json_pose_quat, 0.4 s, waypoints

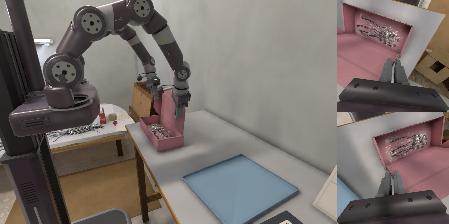R 491 -93 182, 4 30 -95, 12 94 31, 12. L 493 232 182, 4 -30 -95, -13 94 -31, 12. Base. Camera 123 -860 503, 36 87 -34, 92 -39 -3
{"right": {"position": [0.491, -0.093, 0.182], "rotation": [0.013, 0.063, 0.986, 0.154], "gripper": 0.012}, "left": {"position": [0.493, 0.232, 0.182], "rotation": [0.010, -0.067, 0.986, -0.155], "gripper": 0.012}, "base": [0.000, 0.000, 0.000]}

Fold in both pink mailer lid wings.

{"right": {"position": [0.489, -0.081, 0.207], "rotation": [-0.028, 0.292, 0.944, 0.151], "gripper": 0.042}, "left": {"position": [0.493, 0.220, 0.205], "rotation": [-0.029, -0.300, 0.942, -0.150], "gripper": 0.042}}
